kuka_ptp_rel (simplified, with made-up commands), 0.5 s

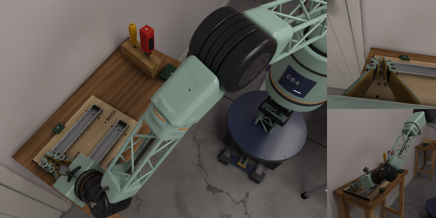R joints 9 71 70 -86 55 135, 1040 -436 49, 19 -86 -47, -98 -21 0, 8. Torso joints 147. Base. Camera 973 46 907, -35 -35 -87, -70 71 0

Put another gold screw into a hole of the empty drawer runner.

PTP_REL {A1 0.01, A2 0.10, A3 -0.01, A4 -0.50, A5 0.34, A6 0.34}
GRIP(15.9)
